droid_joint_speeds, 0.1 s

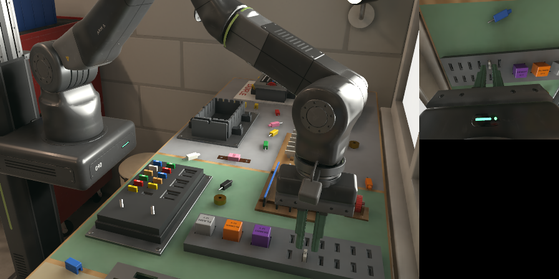R joints 17 62 51 0 67 71, 684 -255 53, 0 0 -100, -100 -4 0, 13. Torso joints 419. Base. Camera 697 -773 466, -29 85 -43, 95 33 0

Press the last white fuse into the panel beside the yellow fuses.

[0.00, -0.01, 0.00, 0.00, 0.01, 0.00, 0.88, 0.000, 0.000, 0.000, 0.00]
